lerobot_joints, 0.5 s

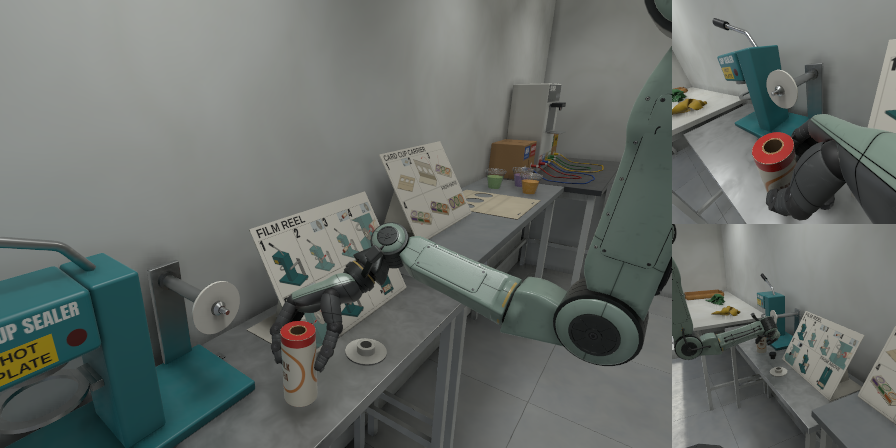R joints -3 -1 101 50 -77 -9, 489 227 866, -31 62 -72, 90 44 0, 49, tips 19 22 149, 27 91 150, 5 90 149, -16 84 145. Torso joints 687. Base. Camera 49 597 1297, 66 -69 -32, -73 -69 -1
{"j1.pos": -2.9, "j2.pos": -0.6, "j3.pos": 101.2, "j4.pos": 49.6, "j5.pos": -77.3, "j6.pos": -9.0, "grip.pos": 42, "thumb_x.pos": 19.5, "thumb_y.pos": 22.3, "thumb_z.pos": 148.5, "index_x.pos": 26.8, "index_y.pos": 91.0, "index_z.pos": 149.8, "middle_x.pos": 4.7, "middle_y.pos": 89.7, "middle_z.pos": 149.4, "ring_x.pos": -16.3, "ring_y.pos": 84.0, "ring_z.pos": 145.3, "t1.pos": 687.5, "forward.pos": 0.0, "left.pos": 0.0, "turn_left.pos": 0.0}

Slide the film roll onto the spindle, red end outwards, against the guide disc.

{"j1.pos": -8.3, "j2.pos": -2.0, "j3.pos": 109.1, "j4.pos": 43.9, "j5.pos": -76.7, "j6.pos": -18.5, "grip.pos": 30, "thumb_x.pos": 22.4, "thumb_y.pos": 48.8, "thumb_z.pos": 142.4, "index_x.pos": 26.5, "index_y.pos": 71.7, "index_z.pos": 145.9, "middle_x.pos": 5.1, "middle_y.pos": 80.7, "middle_z.pos": 147.3, "ring_x.pos": -16.3, "ring_y.pos": 84.5, "ring_z.pos": 145.3, "t1.pos": 687.6, "forward.pos": 0.0, "left.pos": 0.0, "turn_left.pos": 0.0}
